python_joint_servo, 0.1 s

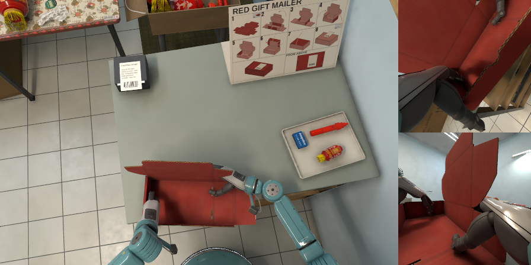R joints 16 14 -22 79 96 -43 -43, 466 -25 821, -4 81 -58, 83 35 44, 49, tips 20 19 120, 20 83 125, 4 83 125. L joints 22 37 -48 124 7 -85 35, 400 183 825, -1 24 -97, -96 27 8, 96, tips 15 12 123, 22 -106 124, 8 -107 125. Torso joints 324. Base. Camera 302 35 1952, 30 -6 -95, -18 -98 0
right.servo_j([0.279, 0.244, -0.378, 1.385, 1.681, -0.757, -0.743])
right.gripper.move(0.049)
right.move_thumb(0.020, 0.019, 0.120)
right.move_index(0.020, 0.083, 0.125)
right.move_middle(0.004, 0.083, 0.125)
left.servo_j([0.387, 0.649, -0.837, 2.165, 0.130, -1.483, 0.619])
left.gripper.move(0.096)
left.move_thumb(0.015, 0.012, 0.123)
left.move_index(0.022, -0.106, 0.124)
left.move_middle(0.008, -0.107, 0.125)
torso.move(0.324)
base.move(0.000, 0.000, 0.000)

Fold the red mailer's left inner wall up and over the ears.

right.servo_j([0.273, 0.217, -0.365, 1.321, 1.705, -0.769, -0.850])
right.gripper.move(0.061)
right.move_thumb(-0.009, 0.005, 0.116)
right.move_index(0.021, 0.080, 0.125)
left.servo_j([0.382, 0.634, -0.813, 2.171, 0.160, -1.479, 0.637])
left.move_thumb(0.015, 0.013, 0.123)
left.move_index(0.022, -0.107, 0.124)
left.move_middle(0.000, -0.102, 0.126)
torso.move(0.323)
